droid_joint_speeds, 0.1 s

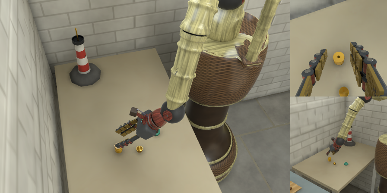R joints -51 25 56 76 -84 39 -35, 535 347 96, 64 -22 -74, -32 -95 0, 49. Torso joints 321. Camera 575 983 1086, -13 -64 -76, -98 20 1

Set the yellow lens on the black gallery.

[0.03, 0.12, 0.02, -0.11, -0.06, -0.02, 0.05, 0.63, 0.000]
